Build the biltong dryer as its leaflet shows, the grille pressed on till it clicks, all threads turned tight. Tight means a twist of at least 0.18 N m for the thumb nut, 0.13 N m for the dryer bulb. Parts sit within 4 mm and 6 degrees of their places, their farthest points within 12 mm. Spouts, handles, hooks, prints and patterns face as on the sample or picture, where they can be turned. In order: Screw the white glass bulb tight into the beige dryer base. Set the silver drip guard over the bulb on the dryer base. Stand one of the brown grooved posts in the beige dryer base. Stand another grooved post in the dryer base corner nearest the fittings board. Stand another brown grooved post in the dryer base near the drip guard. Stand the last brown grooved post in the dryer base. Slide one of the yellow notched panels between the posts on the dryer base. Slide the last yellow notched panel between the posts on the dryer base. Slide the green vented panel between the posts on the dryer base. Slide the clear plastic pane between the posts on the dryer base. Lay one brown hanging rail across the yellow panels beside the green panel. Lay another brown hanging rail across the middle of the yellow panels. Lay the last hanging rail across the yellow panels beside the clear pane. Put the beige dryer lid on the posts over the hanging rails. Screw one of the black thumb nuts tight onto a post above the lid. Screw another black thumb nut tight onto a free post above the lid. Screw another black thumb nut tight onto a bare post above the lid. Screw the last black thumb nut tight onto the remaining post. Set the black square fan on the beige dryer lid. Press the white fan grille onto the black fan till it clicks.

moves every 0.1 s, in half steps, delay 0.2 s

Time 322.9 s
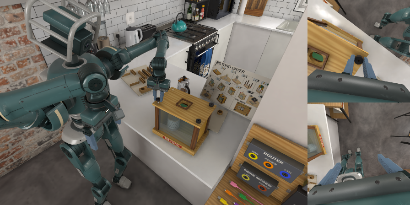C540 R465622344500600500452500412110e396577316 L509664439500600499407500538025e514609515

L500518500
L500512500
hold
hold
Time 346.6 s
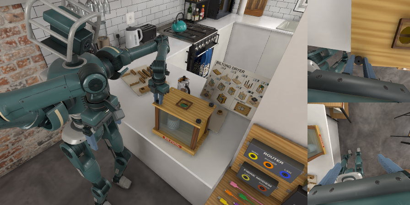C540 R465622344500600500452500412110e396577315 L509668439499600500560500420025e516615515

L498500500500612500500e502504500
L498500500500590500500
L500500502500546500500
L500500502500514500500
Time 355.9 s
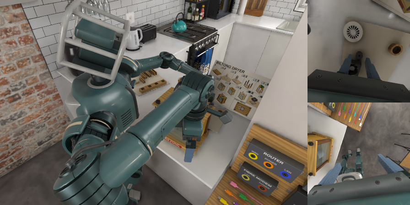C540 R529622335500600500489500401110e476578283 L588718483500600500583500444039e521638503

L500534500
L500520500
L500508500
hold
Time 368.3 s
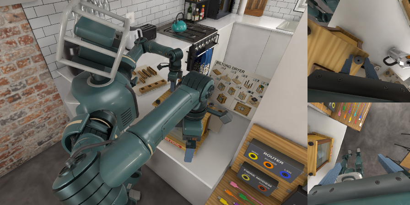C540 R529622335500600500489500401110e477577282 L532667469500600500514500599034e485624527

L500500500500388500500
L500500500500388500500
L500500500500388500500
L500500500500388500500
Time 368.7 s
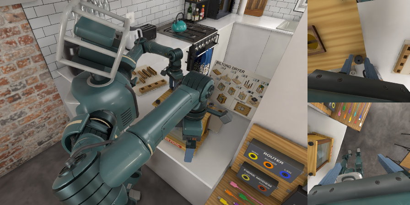C540 R529622335500600500489500401110e477577282 L532667469500600500439500579034e485624527

L500500500500388500500
L500500500500386502500
L498500500500394502500
L500500500500434500500
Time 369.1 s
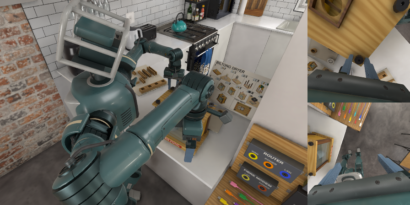C540 R529622335500600500489500401110e477577282 L532667469500600500400500510034e485624527

L500500500500474500500
hold
L500500500500500500492
hold
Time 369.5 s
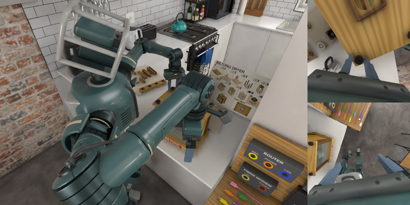C540 R529622335500600500489500401110e477577282 L532667469500600499402500480034e485624527

hold
L500500500500500500492
hold
L500500500500500500492
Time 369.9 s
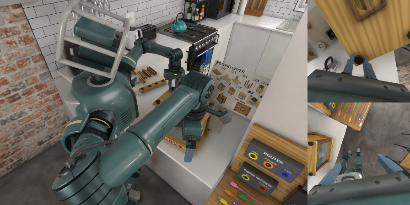C540 R529622335500600500489500401110e477577282 L532667469500600500402500480026e485624527

L500500500500508500500
Re500500500 L500500500500546500500e498492500
L500500500500586500500
L500500500500606500500
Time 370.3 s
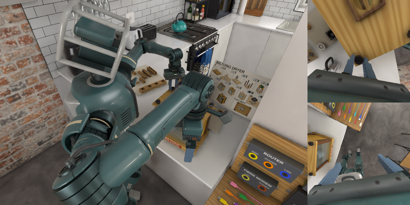C540 R529622335500600500489500401110e477577282 L532667469500600500400500493025e485624527

L500500500500610500500
L500500500500612500500
L500500500500612498500
L500500500500612498500
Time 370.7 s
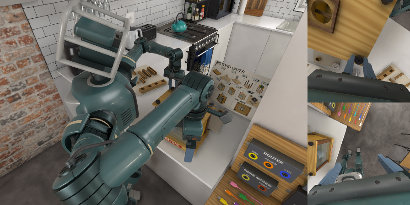C540 R529622335500600500489500401110e477577282 L532667469500600500424500565025e485624527

L500500500500612500500
L500500500500612500500
L500500500500612498500
L500500500500612498500
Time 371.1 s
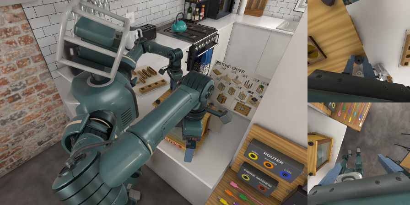C540 R529622335500600500489500401110e476577282 L532667469500600500495500600025e485624527

L500500500500612500500
L500500500500612500500
L500500502500612500500
L500500502500612500500
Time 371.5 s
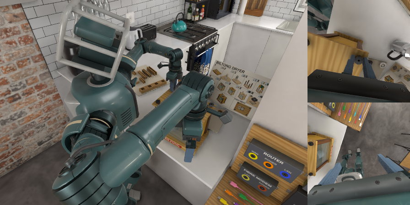C540 R529622335500600500489500401110e476577282 L532667469500600500568500573025e485624527

L500500502500612498500e498494502
L502500500500612498500
L502500500500612500500
L502500500500612500500
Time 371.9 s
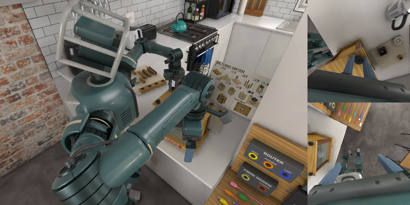C540 R529622335500600500489500401110e477576282 L532667469500600500600500501025e485624527

L502500500500612498500
L502500500500612498500
L502500500500612500500
L502500500500612500500
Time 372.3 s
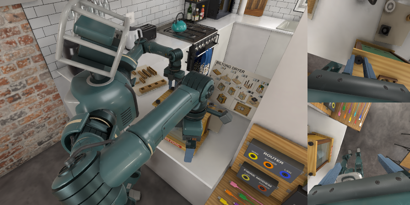C540 R529622335500600500489500401110e477576282 L532667469500600500577500436025e485624527

L500500500498612500500
L500500500498612498500
L500500500500612498500
L500500500500612500500
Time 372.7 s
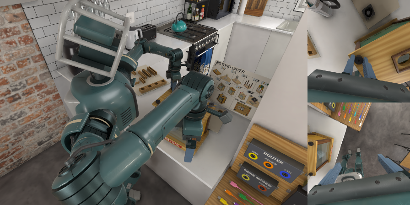C540 R529622335500600500489500401110e477576282 L532668469500600500497500400025e485625527

Re500500502 L500500500500606500500e498494500
L500500500500568500500
hold
L500500500500504500500
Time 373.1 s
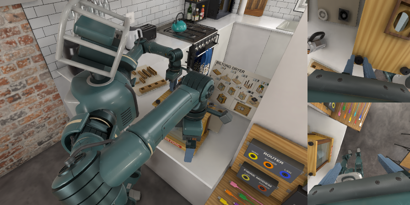C540 R529622335500600500489500401110e476576282 L532668469500600500434500425025e485624527

hold
hold
L500500500500500500510
L500500500500500500509
hold
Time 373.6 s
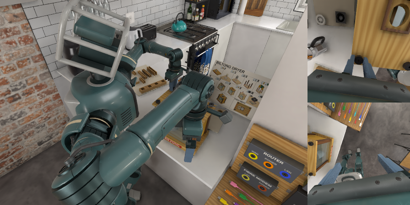C540 R529622335500600500489500401110e476576282 L532668469500600500432500426025e485624527

hold
L500500500500492500500
L500500500500454500500
L500500500500414500500
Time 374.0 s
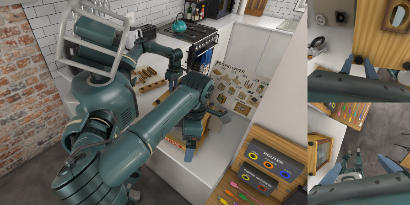C540 R529622335500600500489500401110e476576282 L532668469500600500434500425034e485624527

L500500500500394500500
L500500500500390500500
L500500500500388500500
L500500500500388500500
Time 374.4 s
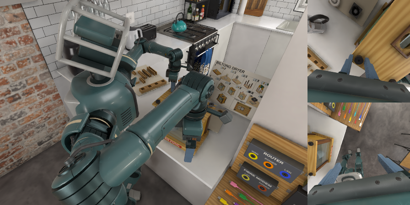C540 R529622335500600500489500401110e476576282 L532668469500600500497500400034e485624527

L500500500500388500500
L500500500500388502500
L500500500500388502500
L500500500500388500500
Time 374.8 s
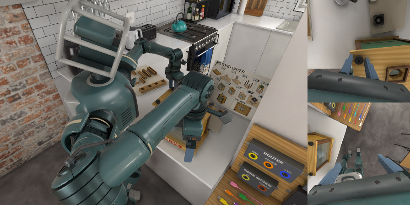C540 R529622335500600500489500401110e476576282 L532668469500600500570500428034e485624527

L500500500500388500500
L500500500500388500500
Re500500502 L500500500500388500500e498492502
L500500500500388500500
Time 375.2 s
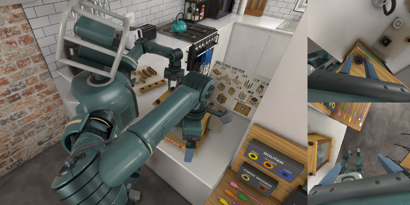C540 R529622335500600500489500401110e476576282 L532668469500600500600500501034e485625527

L500498500500388500500
L500500500500388500500
L500500500500388500500
L500502500500388500500
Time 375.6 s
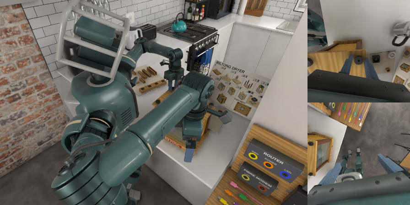C540 R529622335500600500489500401110e476576282 L532667469500600500575500566034e485624527

L500500500500388500500
L500500500500388500500
L500500500500388500500
L500500500500388500500
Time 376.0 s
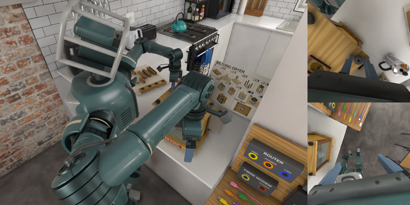C540 R529622335500600500489500401110e476576282 L532667469500600500495500600034e485624527

L500500500500388500500
L500500500500388500500
L500500500500388502500
L500500500500388502500
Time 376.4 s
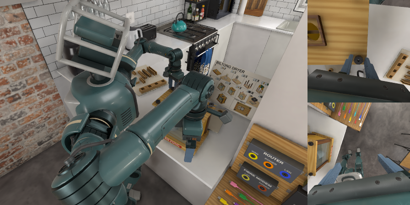C540 R529622335500600500489500401110e476576282 L532668469501600500424501565034e485624527

L500500500500388500500
Re500500502 L500500500500396500500e498492500
L500500500500434500500
L500498500500472500500
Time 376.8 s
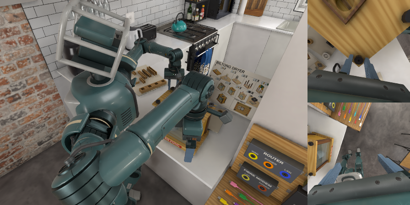C540 R529622335500600500489500401110e476576282 L532668469500600500400500492034e485624527

hold
L500500500500500500492
hold
hold
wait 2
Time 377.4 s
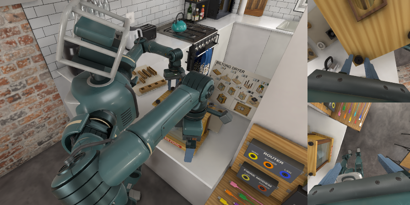C540 R529622335500600500489500401110e476576283 L532667469500600500402500480034e485623527

L500500500500500500492
hold
L500500500500500500492
L500500500500508500500
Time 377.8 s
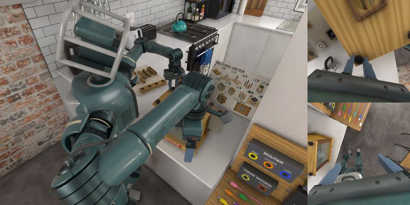C540 R529622335500600500489500401110e476576283 L532667469500600500402500480025e485623527

L500500500500546500500
L500500500500586500500
L500500500500608500500
L500500500500610500500
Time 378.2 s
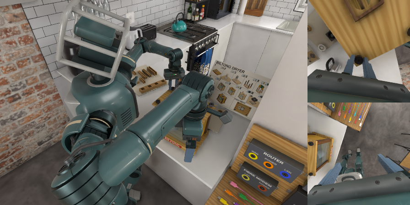C540 R529622335500600500489500401110e476576283 L532667469500600500400500501025e485624527

L500500500500612500500
L500500500500612500500
L500500500500612500500
L500500500500612498500
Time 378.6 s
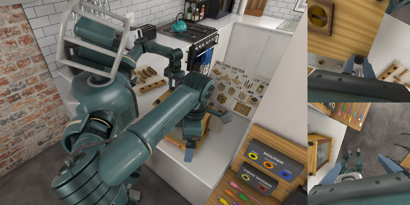C540 R529622335500600500489500401110e476576283 L532667469500600499431500572025e485624527

L500500500500612498500
L500500500500612498500
L500500500500612500500
L500500500500612498500
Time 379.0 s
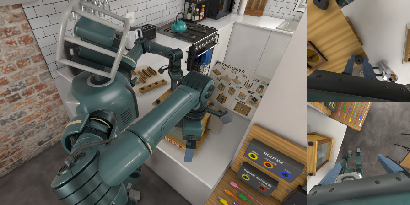C540 R529622335500600500489500401110e476576283 L532668469500600499505501600025e485624527

L500500500500612498500
L500500502500612498500
L500500502500612498500e498494500
Re502504498 L500500502500612498500
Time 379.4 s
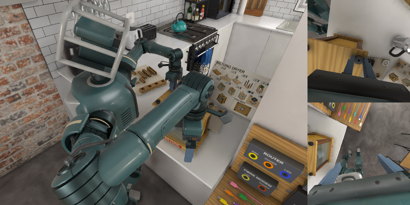C540 R529622335500600500489500401110e476576283 L532668469500600499576501565025e485625527

L500500500500612498500e500496500
L502500500500612498500
L502500500500612498500
L502500500500612498500
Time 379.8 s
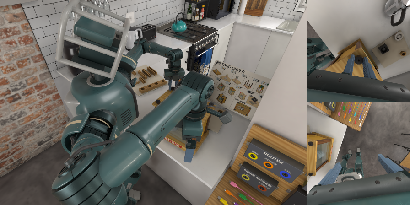C540 R529622335500600500489500401110e477576282 L532668469500600499600500491025e485624527

L502500500500612498500
L502500500500612498500
L502500500500612498500
L502500500500612498500
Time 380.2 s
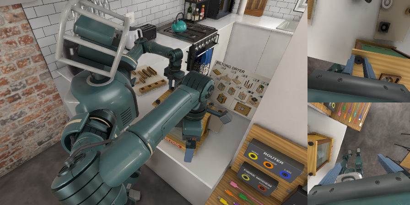C540 R529622335500600500489500401110e477576282 L532668469499600500562500421025e485624527

L500500500498612498500
L500500500498612500500
L500500500500612500500
L500500500500606500500
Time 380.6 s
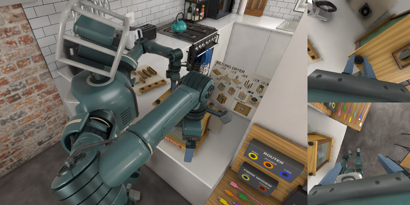C540 R529622335500600500489500401110e477576282 L532668469500600500486500401025e485625527

L500500500500568500500
L500500500500526500500
hold
hold
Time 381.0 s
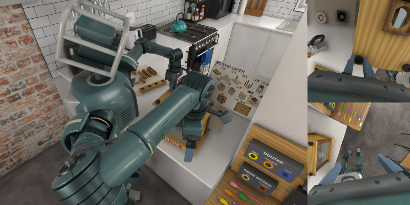C540 R529622335500600500489500401110e477576282 L532668469500600500433500426025e485625527

L500500500500500500510
L500500500500500500509
hold
hold
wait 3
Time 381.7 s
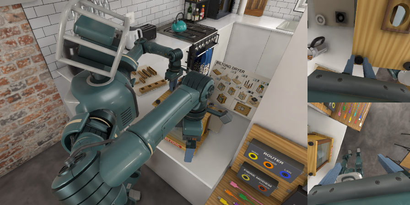C540 R529622335500600500489500401110e477576282 L532668469500600500432500427030e485625527

hold
L500500500500492500500
L500500500500456500500
L500500500500418500500
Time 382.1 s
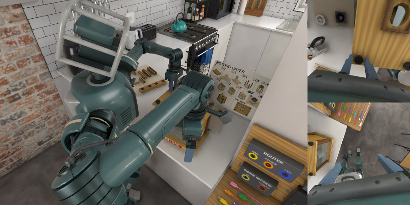C540 R529622335500600500489500401110e477576282 L532668469500600500434500425034e485625527

L500500500500398500500
L500500500500394500500
L500500498500394500500
L500500498500392500500
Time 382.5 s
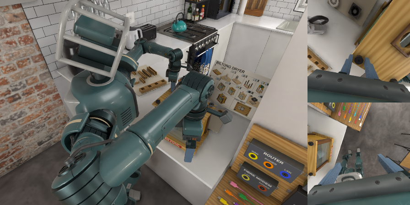C540 R529622335500600500489500401110e477576282 L532668469500600500494500400034e485625527

L500500500500392500500
L500500500500392500500
L500500500500394502500
L500500500498394500500
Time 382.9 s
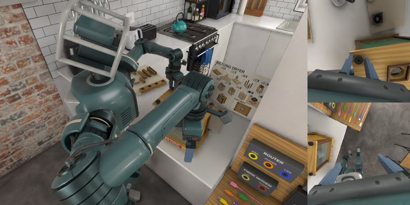C540 R529622335500600500489500401110e477576282 L532668469500600500565500424034e485625527

L500500500500392500500
L500500500500392500500
L500500500500392500500
L500500500500394500500
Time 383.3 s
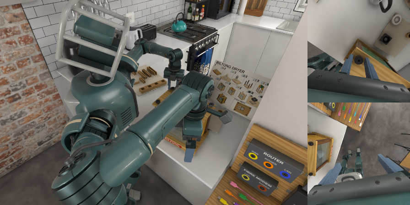C540 R529622335500600500489500401110e477576282 L532668469500600500600500492034e485625527

L500500500500394500500
L500500500500392500500e500494502
L500500500500392500500
L500500500500394500500
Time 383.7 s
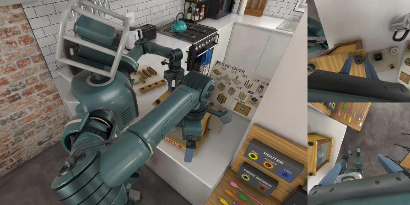C540 R529622335500600500489500401110e477576282 L532668469500600500577500564034e485625527

L500502500500392500500
L500500500500392500500
L500500500500392500500
L500500500500392500500
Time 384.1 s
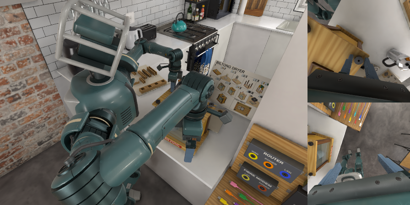C540 R529622335500600500489500401110e477576282 L532668469500600500511500599034e485625527

L500500500500392500500
L500500500500394500500
L500500500500394500500
L500500500500400500500
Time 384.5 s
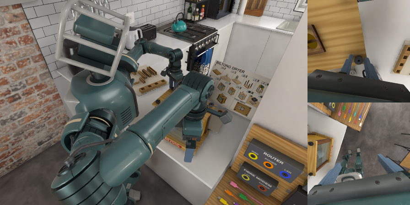C540 R529622335500600500489500401110e477576282 L532668469500600500438500579034e485625527

L500500500500436500500
L500500500500474500500
hold
L500500500500500500492
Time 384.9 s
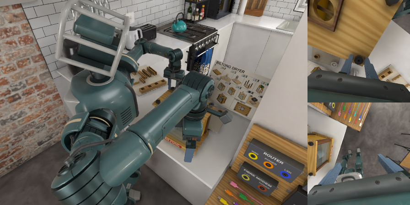C540 R529622335500600500489500401110e477576282 L532668469500600500409500541034e485625527

hold
hold
L500500500500502500492
hold
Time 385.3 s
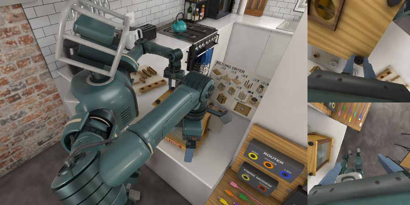C540 R529622335500600500489500401110e477576282 L532668469500600500409500541026e485625527

L500500500500500500492
L500500500500506500500
L500500500500542500500
L500500500500582500500
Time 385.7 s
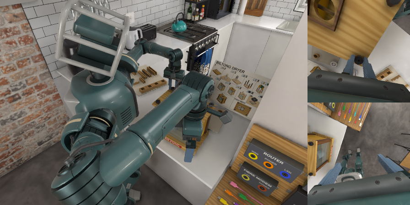C540 R529622335500600500489500401110e477576282 L532668469500600500410500543025e485625527

L500500500500602500500
Re500500502 L500500500500606500500e500494500
L500500500500608500500
L500500500500608500500
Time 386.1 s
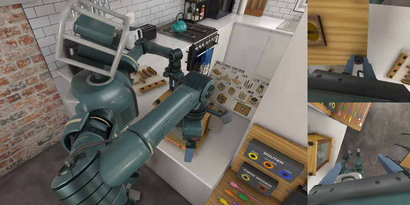C540 R529622335500600500489500401110e477576282 L532668469500600499455501589025e485625527

L500500500500606500500
L500500500500608500500
L500500500502608500500
L500500500502608500500
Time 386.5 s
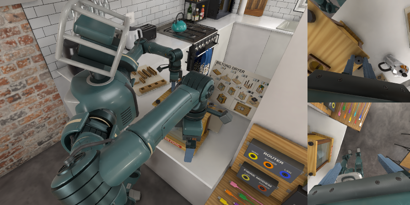C540 R529622335500600500489500401110e476576282 L532668469500600499530501595025e485625527

L500500500500608500500
L500500500500608500500
L500500500500610498500
L500500500500610500500
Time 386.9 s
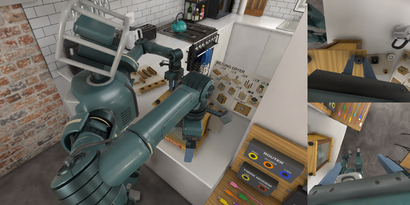C540 R529622335500600500489500401110e476576282 L532668469500600500588500548026e485625527

L500500500500610500500
L500500500500610500500
L500500500500610500500
Re500500502 L500500500500604500500e498494502
